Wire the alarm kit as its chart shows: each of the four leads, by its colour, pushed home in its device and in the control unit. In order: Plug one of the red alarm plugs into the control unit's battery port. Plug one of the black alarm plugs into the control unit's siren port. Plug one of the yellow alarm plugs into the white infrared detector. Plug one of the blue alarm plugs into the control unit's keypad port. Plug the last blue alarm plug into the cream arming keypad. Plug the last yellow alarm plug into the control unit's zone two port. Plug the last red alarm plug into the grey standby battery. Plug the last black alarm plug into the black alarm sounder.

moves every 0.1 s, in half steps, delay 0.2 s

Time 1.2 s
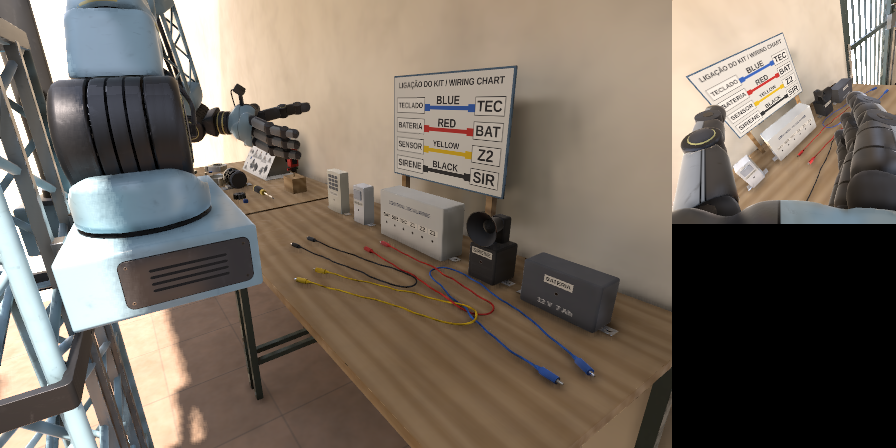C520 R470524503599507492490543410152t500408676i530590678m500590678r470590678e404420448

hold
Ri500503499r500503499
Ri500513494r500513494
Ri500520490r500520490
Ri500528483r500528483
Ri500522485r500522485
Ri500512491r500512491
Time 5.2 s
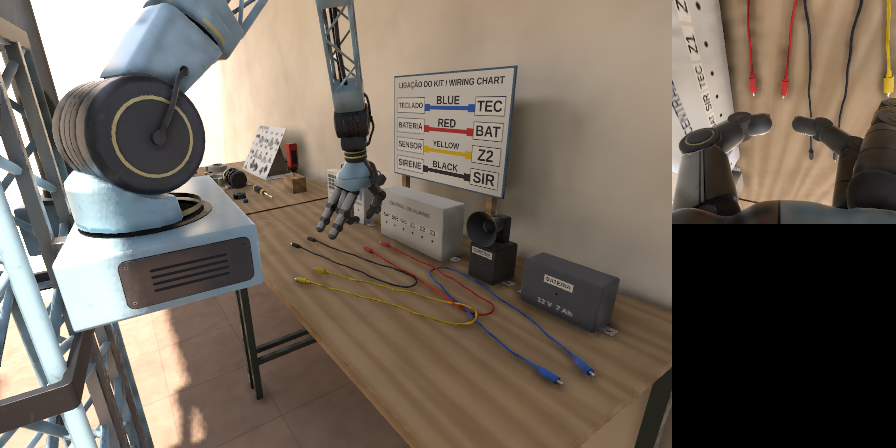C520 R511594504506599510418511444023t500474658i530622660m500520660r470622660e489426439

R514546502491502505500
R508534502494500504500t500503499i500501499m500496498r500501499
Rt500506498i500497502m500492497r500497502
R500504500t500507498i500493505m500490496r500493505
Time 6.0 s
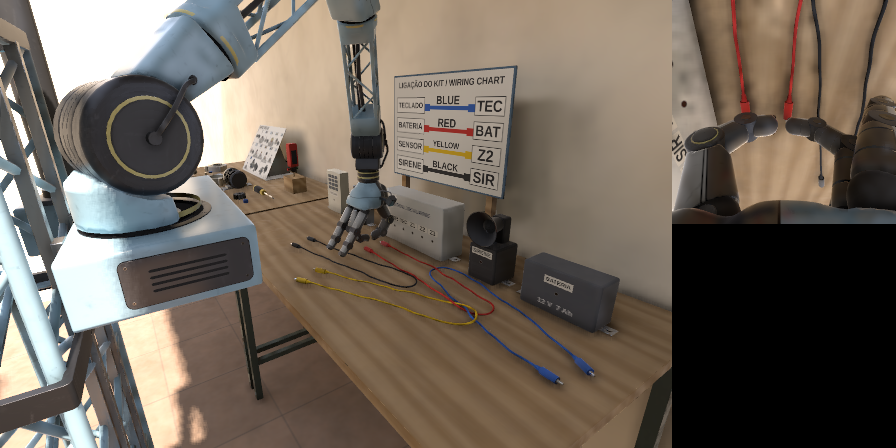C520 R516608504500600500416500446009t500480656i530614666m500512657r470614666e500440445

R501506494i500504496r500504496
R502510492499500502500
R499508493499500502500
R499510493498500504500
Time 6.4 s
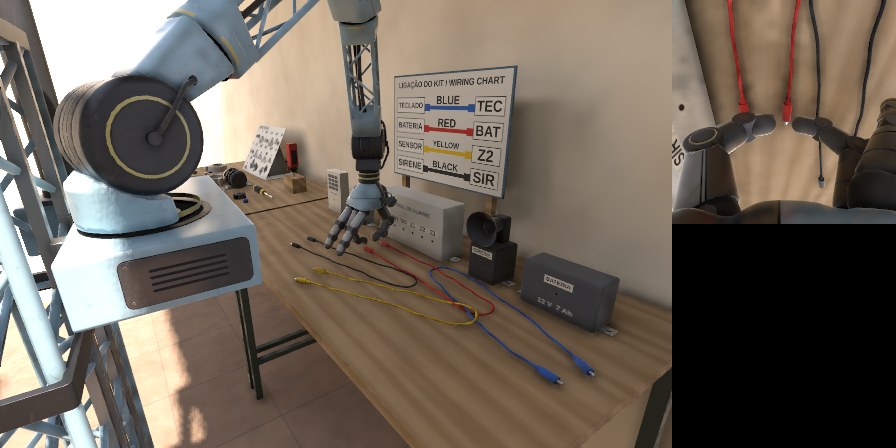C520 R516609504499600500416499446019t500478658i530623659m500520660r470623659e500440445

R500508491
R502510492498502504500
R500508491
R502508492497502501500
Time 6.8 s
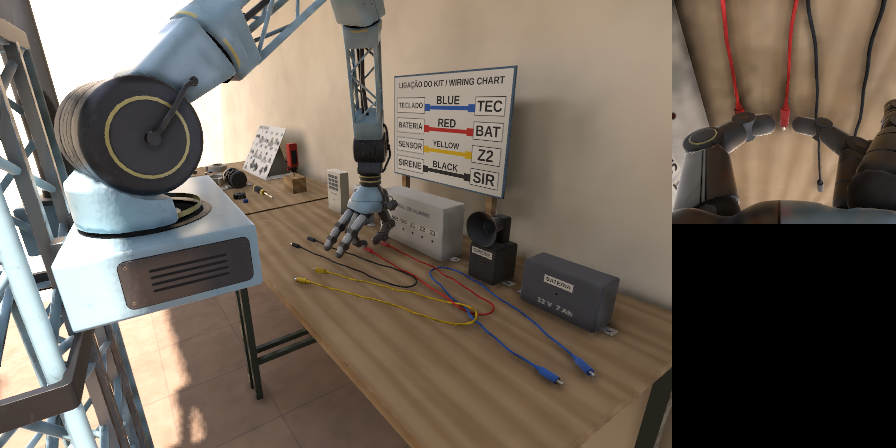C520 R516611502497600499416497446019t500477658i530624657m500520660r470624657e502442445

R502508492497500501500
R499508497499500502500
R498510499
R497510501
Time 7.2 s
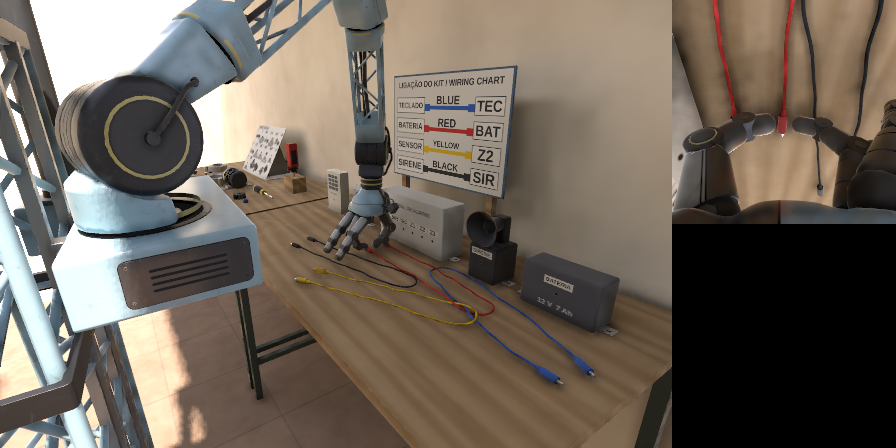C520 R516612501496600497415495447019t500477658i530624657m500520660r470624657e504443445

R496508503
R496506503
R497506501
R497508501
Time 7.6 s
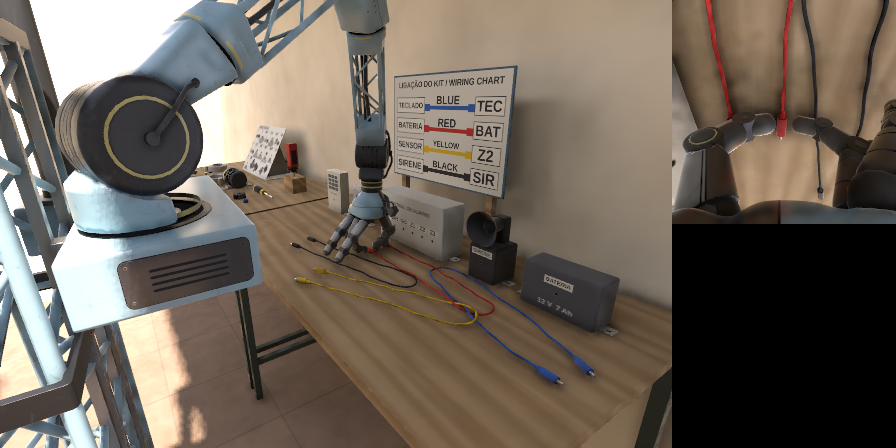C520 R515614501496600497415495447019t500477658i530624657m500520660r470624657e504445446

R498508504
R498506504
R500498500
R499498497
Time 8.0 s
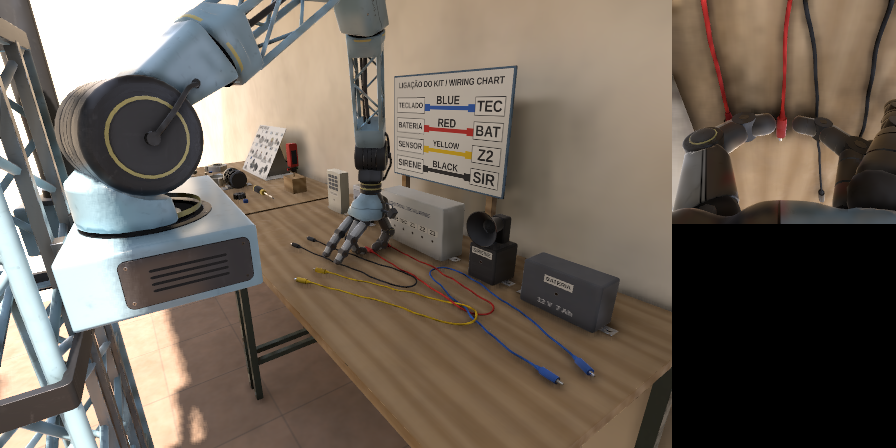C520 R515616501496600497415495447019t500478657i530624657m500520660r470624657e504446447

hold
hold
hold
hold
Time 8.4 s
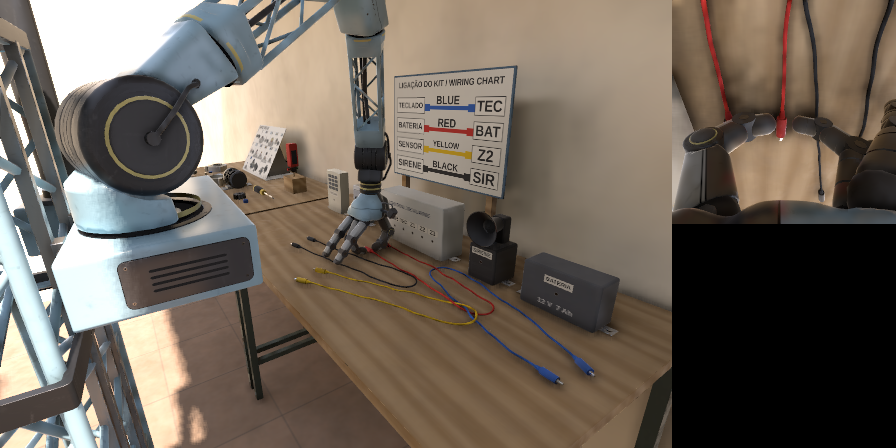C520 R515616501496600497415495447019t500478658i530624657m500520660r470624657e504446447

R500502500t500503500m500497500
R500504500t500505500m500495500
R500504500t500505500
Rt500504500m500495500
R498504499m500495500
R498506499t500498501m500495500
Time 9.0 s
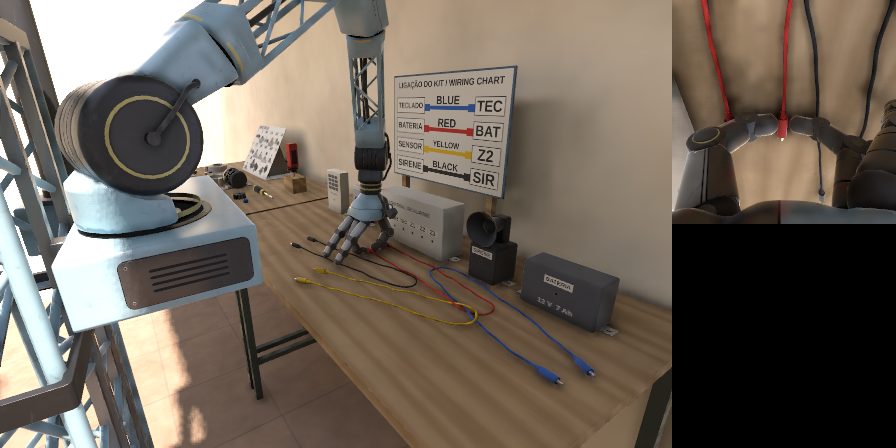C520 R515616501496600497415495447011t500481657i530624657m500516660r470624657e504446447

Rt500504498i500497503m500491495r500497503
Rt500510494i500494505m500482488r500494505
Rt500516491i500493506m500475482r500493506
Ri500492506r500492506
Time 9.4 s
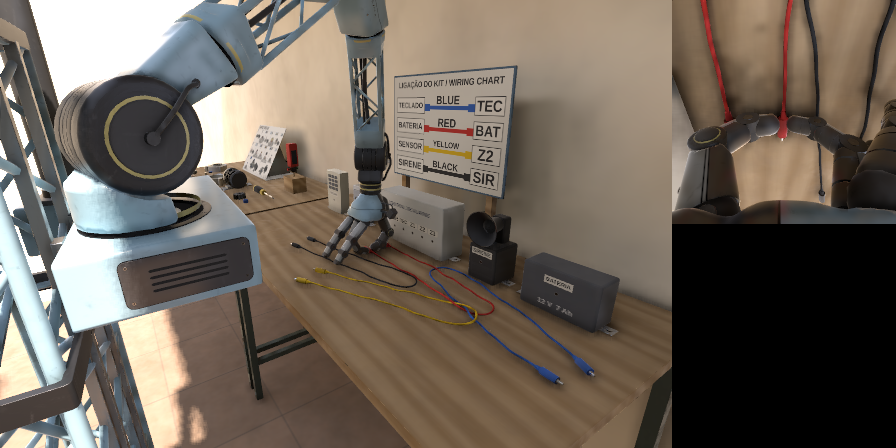C520 R515616501496600497415495447007t500482657i530624657m500513660r470624657e504446447

R498500499t500516492i500492506m500475484r500492506
R500486500i500492506r500492506
R503468499i500492505m500475483r500492506
R503450493502500496500t500516491i500492505m500474482r500492505
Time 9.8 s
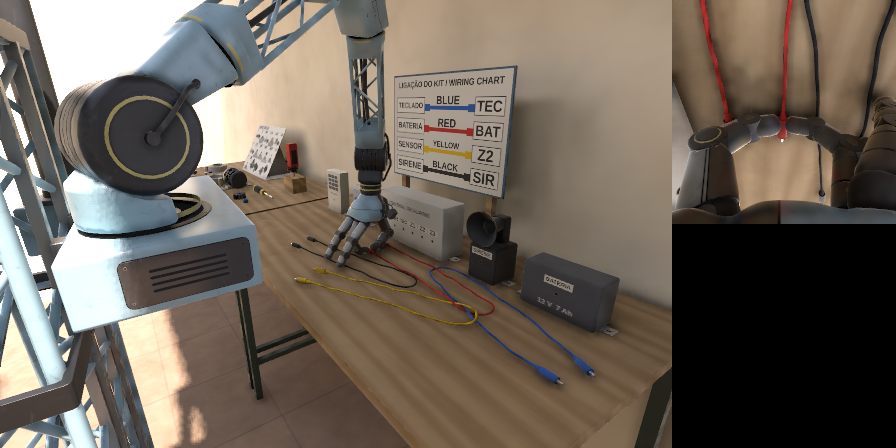C520 R515616501496600497415495447004t500484656i530615664m500511658r470618662e505446447

R501442480504500495500i500492505r500492505
R499440462508498493500i500492505r500492505
R499444442512496488500i500492504r500492505
R499444424517494484500i500493503r500492504
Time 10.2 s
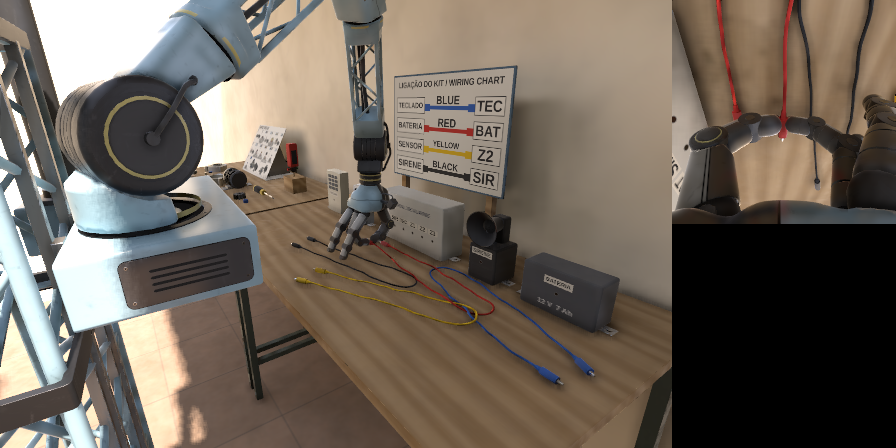C520 R515608500497600499415497447003t500485656i530606671m500512659r470608669e502439442

R498444412519492483500
R498448402518490482500i500496502r500495502
R501456396515492483500
R499464395510492485500
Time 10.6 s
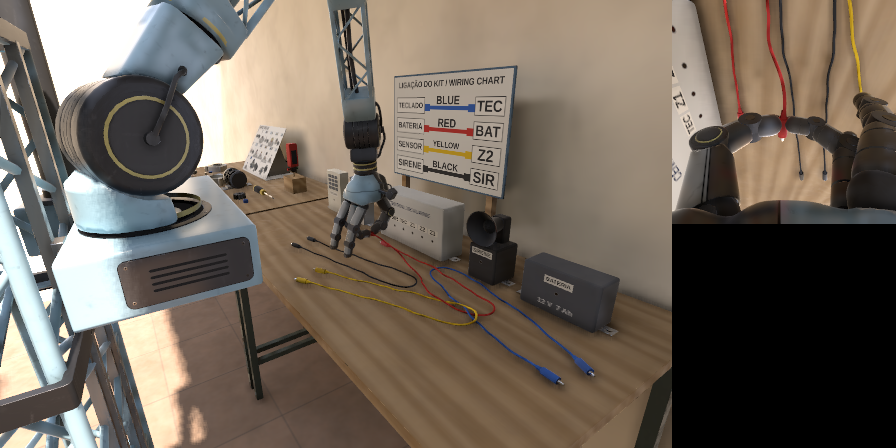C520 R515596486507599510418512444003t500485656i530597675m500512659r470598675e492423432

R500472394506492487500
R501482392501492489500
R502492390497492492500e470482488
R501502392491492496500e496490485
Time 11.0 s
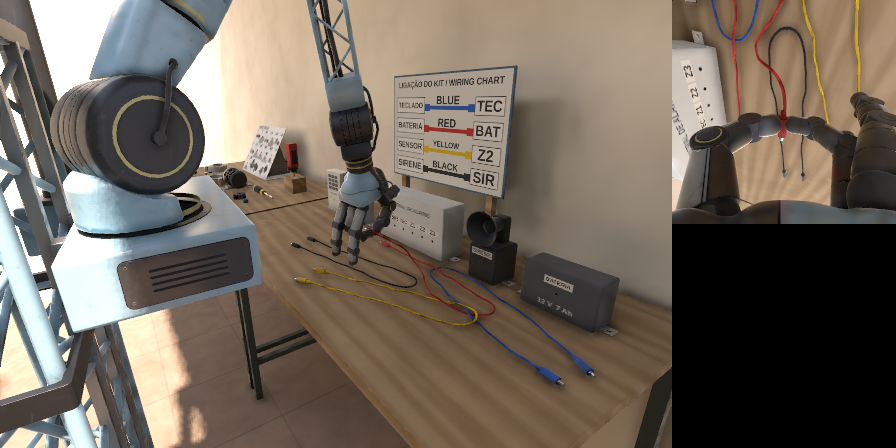C520 R515588465517597520424526441003t500485657i530594676m500512659r470596676e477411426

R502512390488492501500e519498483
R501524392486492506500e540508481
R501536396484492510500e560518478
R501544401482492514500e573528482
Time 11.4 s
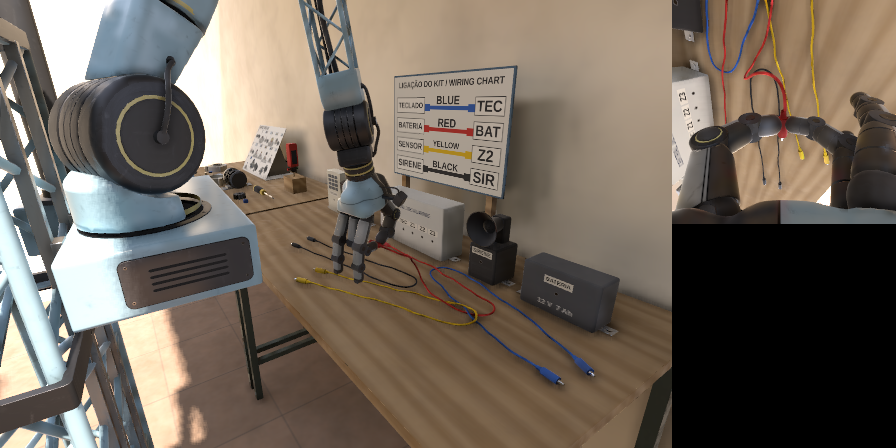C520 R516588442519597517428526435003t500485657i530594677m500512659r470596676e475408422

R503550406483492516500e579536487
R502554412483492516500e582542491
R500556422483494516500e582548491
R499548437487494514500
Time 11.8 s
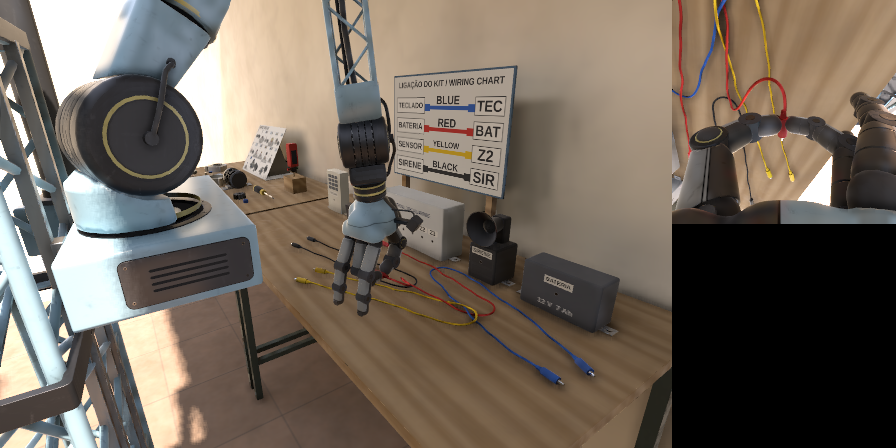C520 R516596421510599508431512429003t500485657i530594677m500512659r470596676e489413419

R498542454490496511500
R495542473494498508500
R492544485
R491540496
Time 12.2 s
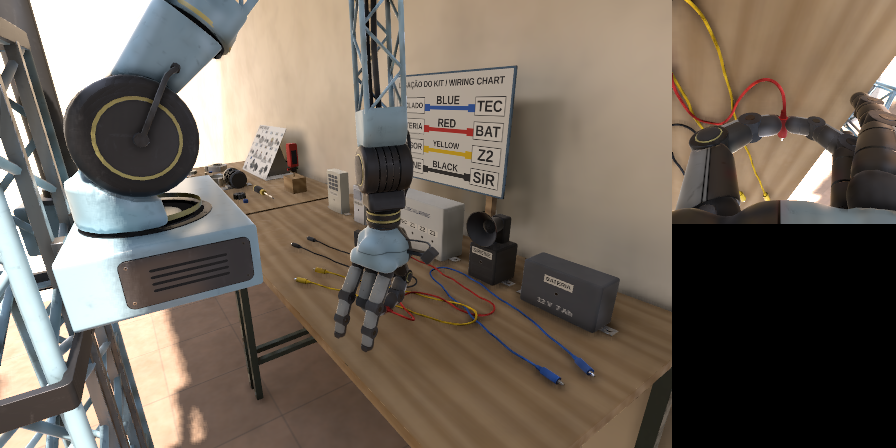C520 R516607408500600499434499425003t500485657i530594677m500512659r470596676e504422417

R494532504t500512493m500479488r500499501
Rt500504498m500492497r500499500
R500510500503500499500t500499500m500499500r500499501
R497510501m500500499r500498501
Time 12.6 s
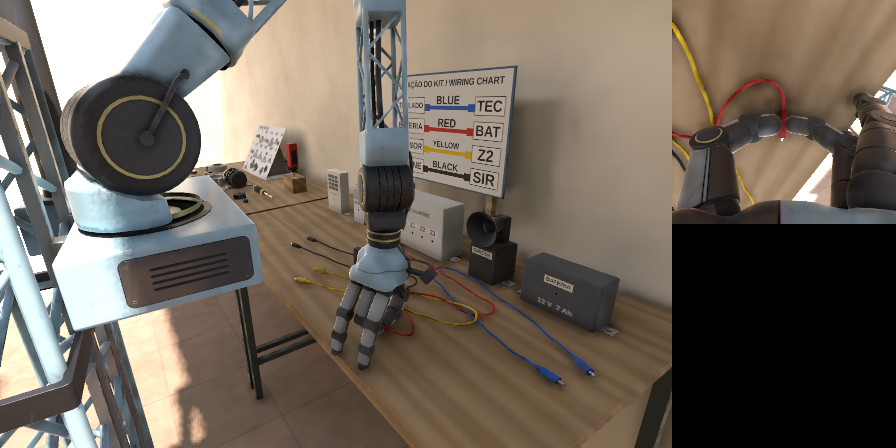C520 R514614406497600496434495425003t500485657i530596675m500512659r470597675e507431427

Rt500499499m500501499r500498501
hold
Rt500497500m500503500
Rt500494500i500505497m500507500r500505498
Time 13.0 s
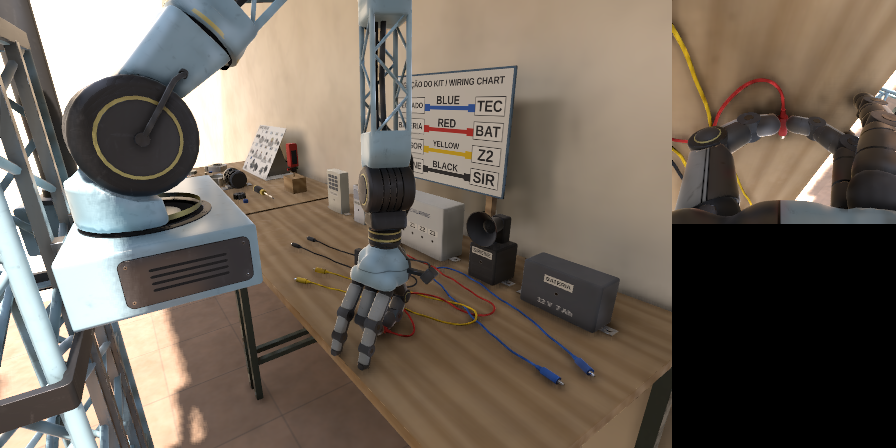C520 R514615406496600493434493425006t500483657i530598675m500513660r470599674e509431424

Rt500495501i500513493r500513493
R496506498i500522487r500516491
Rr500513491
Ri500518485r500515488
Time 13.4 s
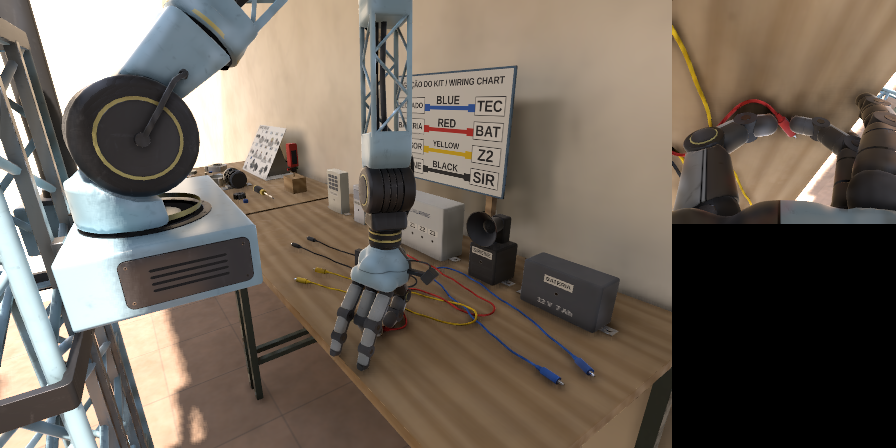C520 R514615406496600494434493425016t500479657i530603672m500518660r470605671e509431425

Rt500499501i500507494r500510492
Ri500505495r500507494
Rt500500501
hold
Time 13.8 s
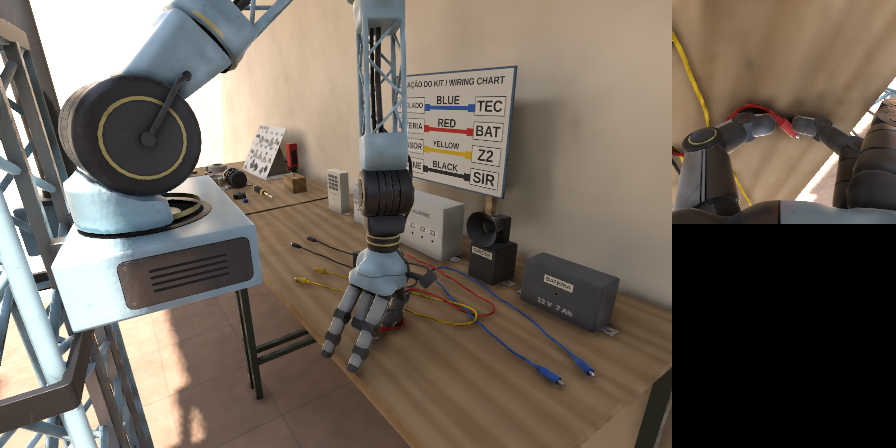C520 R514616406497600497434496425019t500478657i530623658m500520660r470622659e507433430

Ri500504496
R502496501i500505496
R501482503501502498500
R503466512504508497500t500503500i500503497m500498501
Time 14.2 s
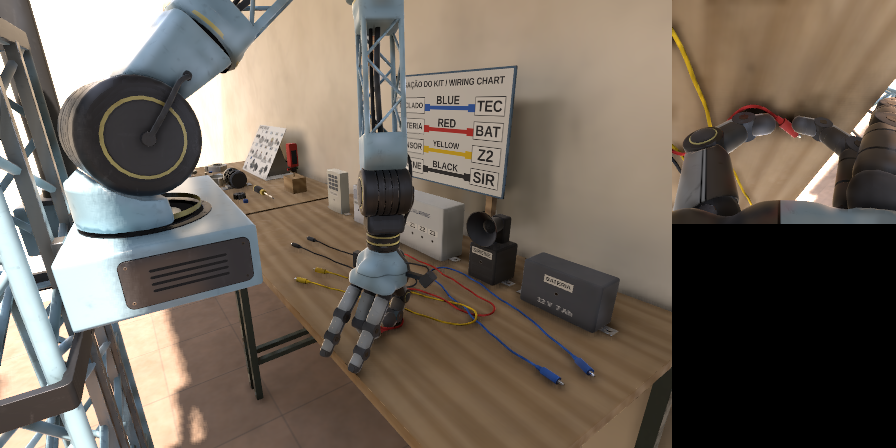C520 R514616406497600497434496425019t500478658i530621661m500520660r470624657e506433431

R506454543509522491500t500505500m500495501
R510452571514534485500m500495500
R510454594518542482500t500504500m500494500
R514458600522546482500t500501499m500498499
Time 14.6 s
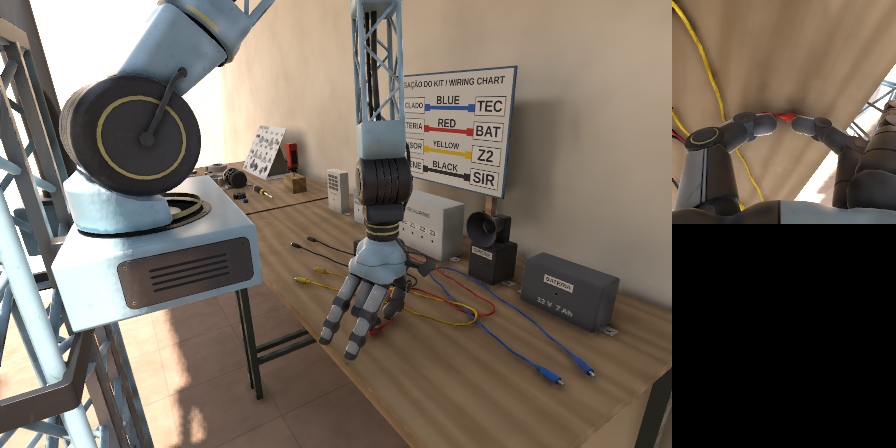C520 R515610410500600500429500429016t500480658i530625657m500518661r470624657e502426426

R518462602523548484500t500506496i500496504m500488494r500496503
R520468605524548487500t500501500i500500501m500499500r500501500
R520474612523548493500t500501499m500498499r500501500
R520482612523548498500t500500502m500505503
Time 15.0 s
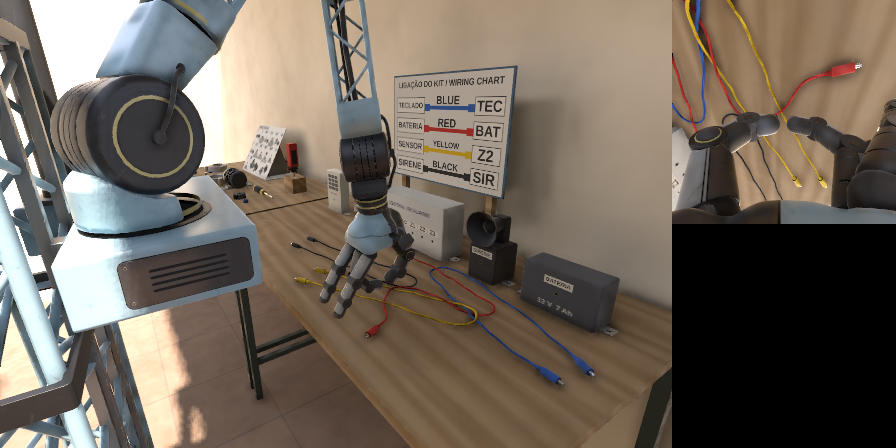C520 R518601430514598512412518457005t500483657i530624657m500512659r470624658e486419432

R520488612521550503500i500501499
R519498613521550508500
R520504616522548510500r500501499
R521510612523546513500i500502498r500502498
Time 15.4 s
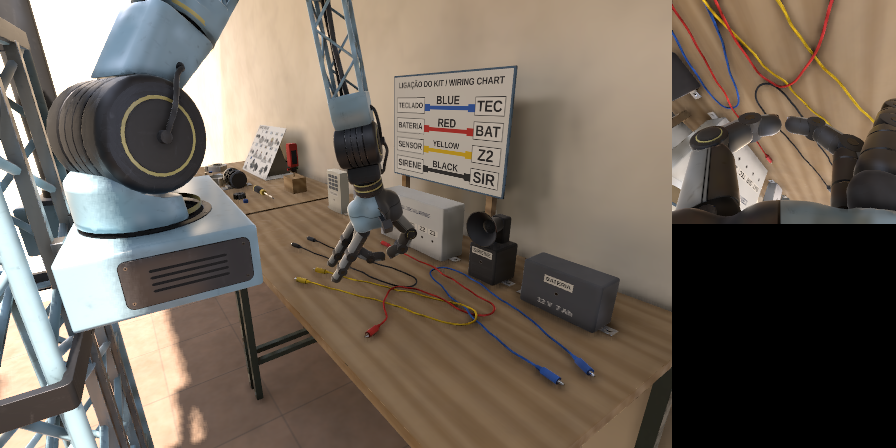C520 R522596453522596520403523494004t500485658i530624658m500512660r470624658e479418435

R520516612525546512500
R520524612528546511500
R520530610530544512500e542546527
R521532603530540512500r500503497
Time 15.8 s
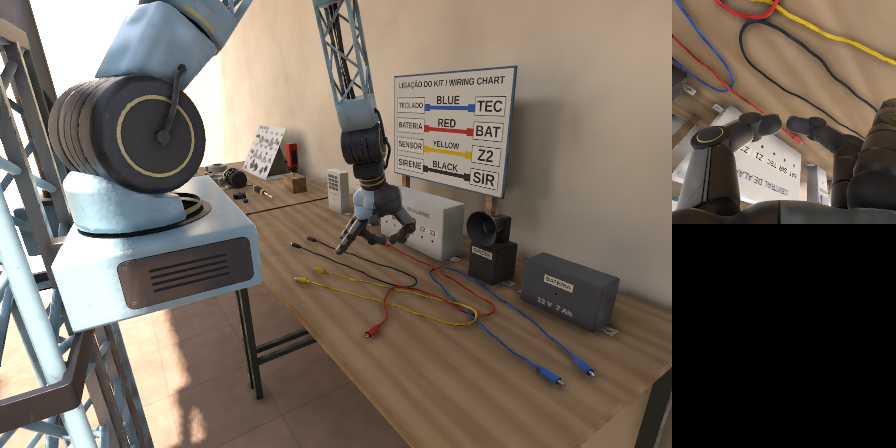C520 R526598477522594527406513531005t500485658i530623659m500513660r470623659e484422438

R523532586526534510500
R519532571522526510500
R522534555516518508500
R526534539511510505500
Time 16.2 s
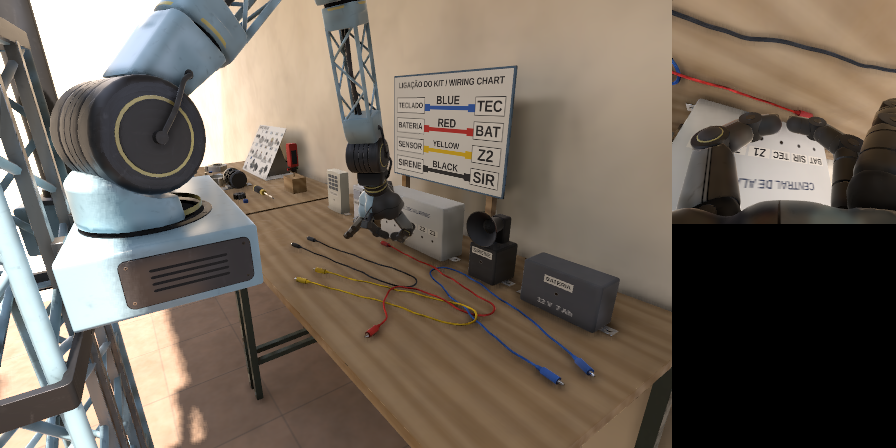C520 R530604498524590537419497558005t500485658i530623659m500513660r470623659e491432444

R525534526506504501500
R517528515
R506522501
R488516488
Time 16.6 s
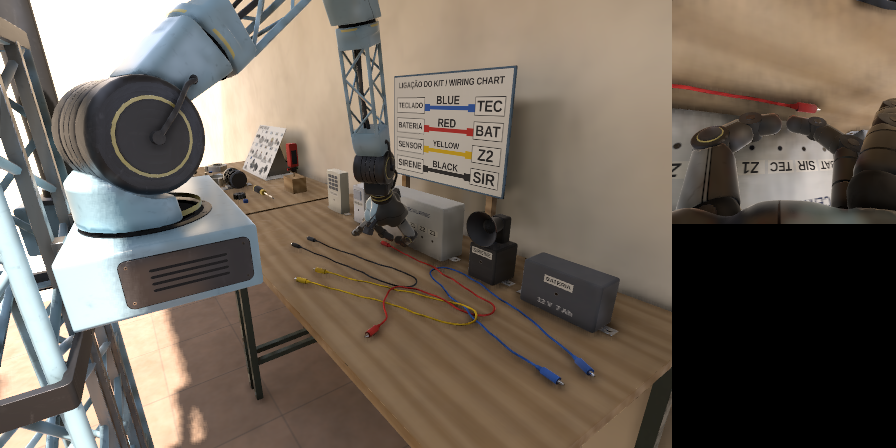C520 R535611508524587542425489565005t500485658i530623659m500513660r470622659e498440447

R468508478
R454504471
R449506467
R449506467m500502502
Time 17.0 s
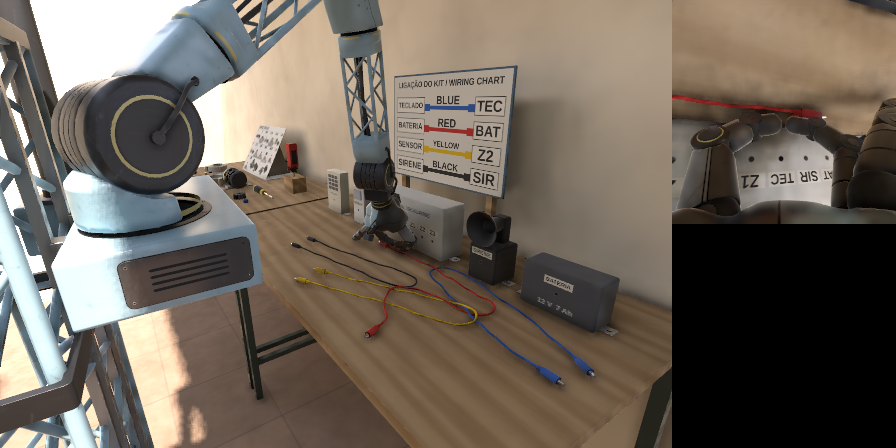C520 R533614507524587543425489565003t500485658i530623659m500512658r470622659e499442449

R449500467e480490506
R453492469t500497500m500503500e479484501
R471476482498498499500t500493500m500506500
R489462495495492497500t500492500m500507500
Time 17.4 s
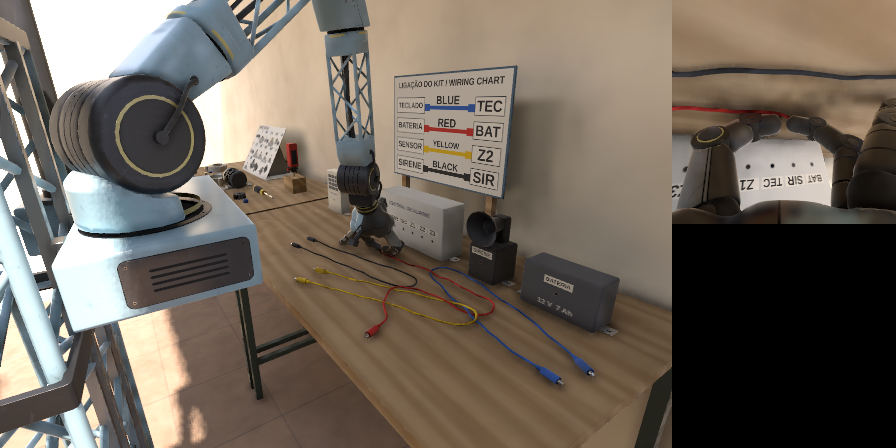C520 R523614500524587543425489565005t500485658i530623659m500513660r470622659e494440451

R496462503488484497500t500495500m500505500
R496474503482476496500
R496484505480470495500
R496486505481468493500
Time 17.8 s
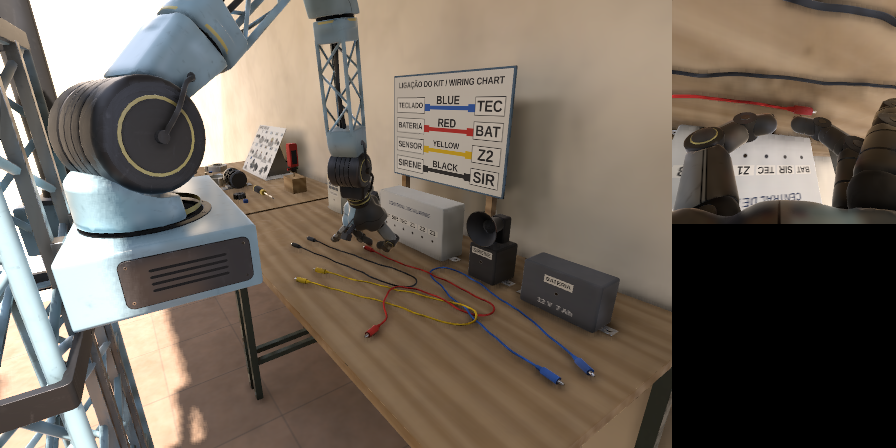C520 R519608498524588541421493561018t500478658i530623659m500519660r470622659e489434449

R495490502480466495500
R492492503480466495500
R494492504482468496500
R492492503482468496500
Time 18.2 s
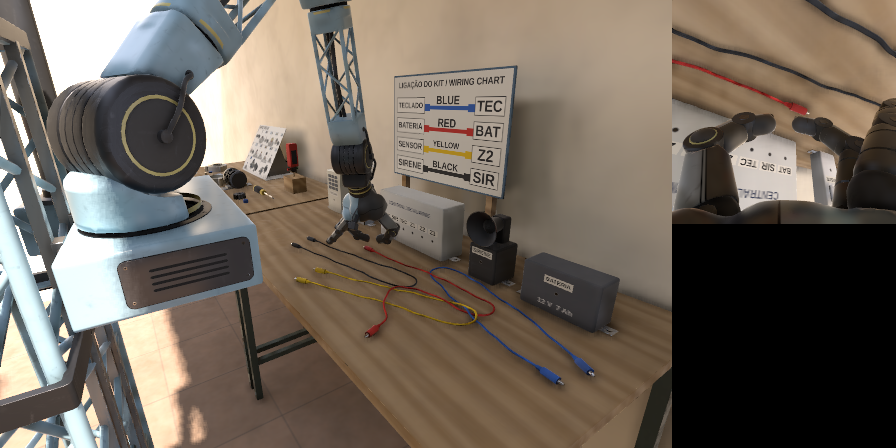C520 R518606499519592533409503542019t500478658i530623659m500520660r470622659e484431448

R492492503483466498500
R492494503483466498500
R495496502483466498500
R491496505482466500500
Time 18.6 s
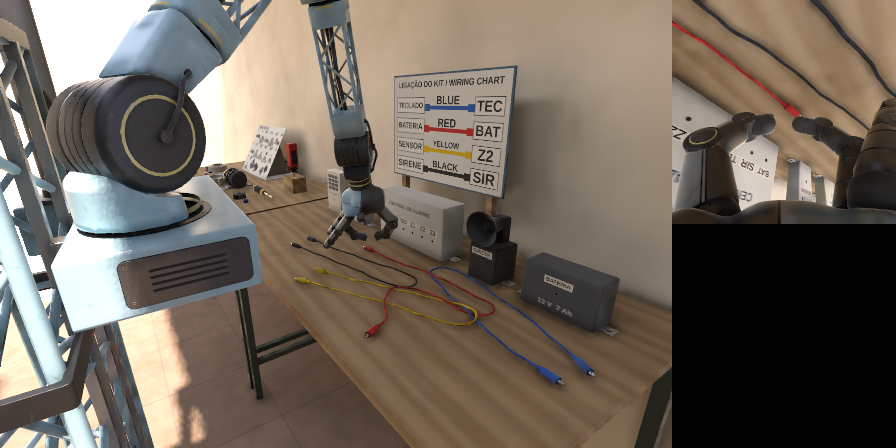C520 R516604499515596526402510518019t500478658i530623659m500520660r470622659e484429447

R492496503484466501500
R495496502486464502500
R493496501486464502500
R494494504485466504500
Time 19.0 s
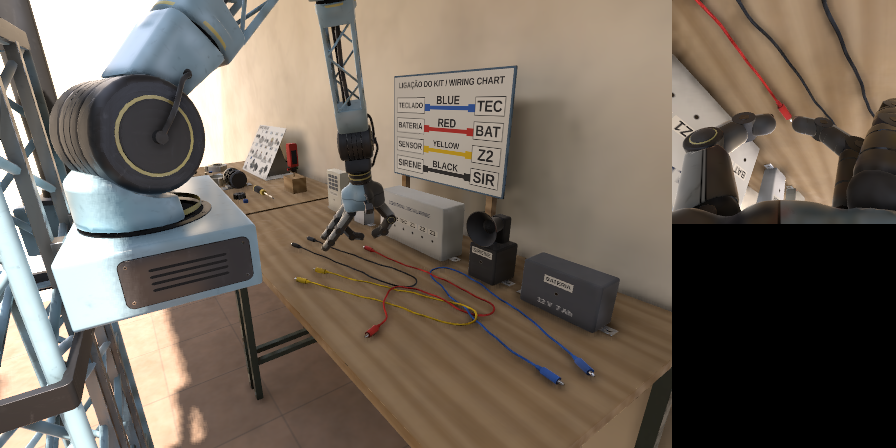C520 R514603500510598517401511492019t500478658i530623659m500520660r470622659e489430444

R496494505485466504500
R496496505487466505500e533516487
R494500504488466506500
R497500505490470506500
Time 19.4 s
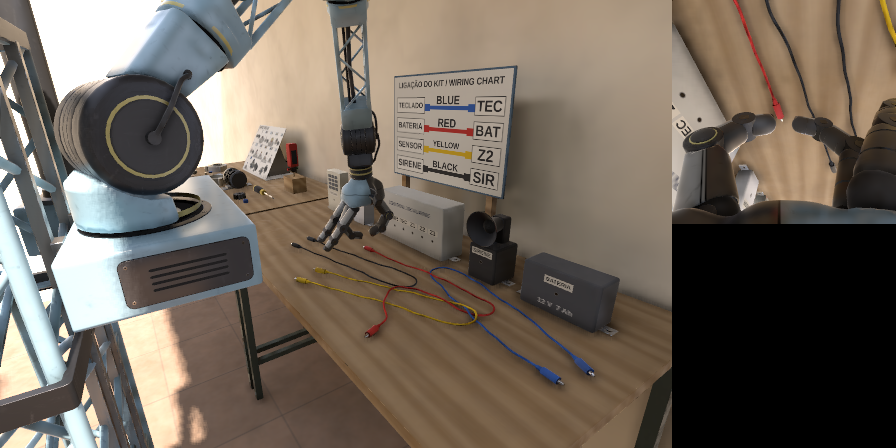C520 R513602500505600508406508466019t500478658i530623659m500520660r470622659e497432439

R506506505494480504500
R510510507496490503500
hold
hold
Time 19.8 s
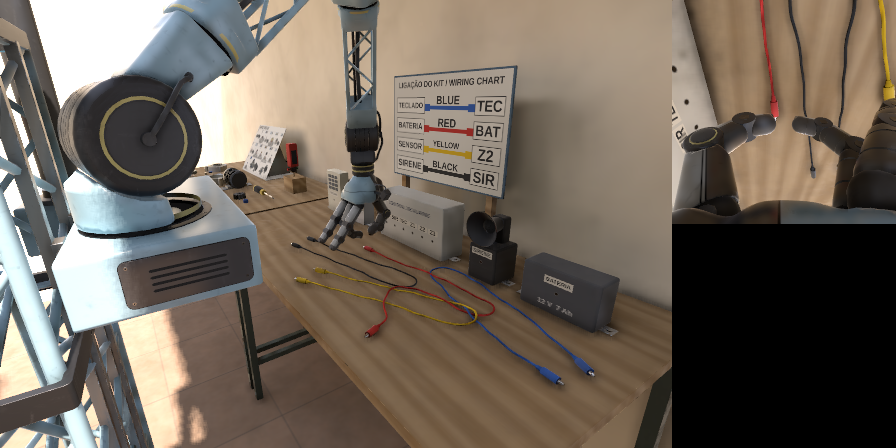C520 R513603501501600502415502447019t500478658i530623659m500520660r470622659e503435438

hold
R506514501497496501500
R513528504496492503500
R516536503496490505500
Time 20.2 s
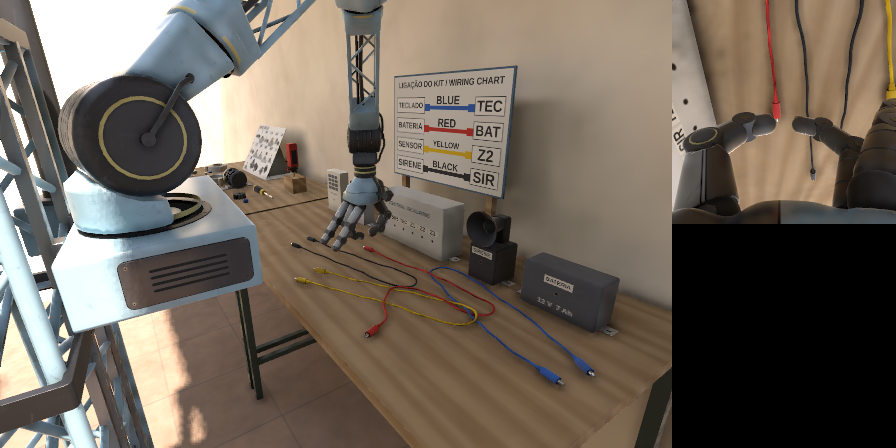C520 R513604501500600501416501446019t500478658i530623659m500520660r470622659e504437438

R513534504496490503500
R508534502
R504534502499498502500
R500526500
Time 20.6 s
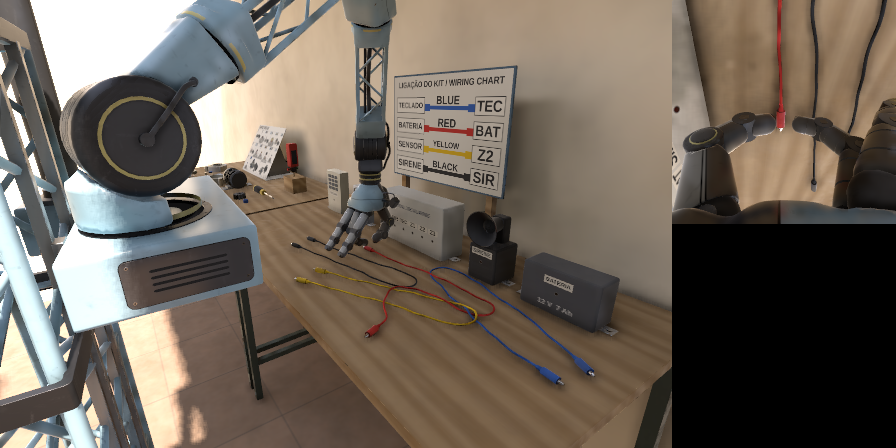C520 R516610502498600498420497441019t500478658i530623659m500520660r470622659e509444440

R501518498t500503500i500502498m500498500r500502498
R500510500t500506500m500495500
R500506500
Rm500495500r500503497
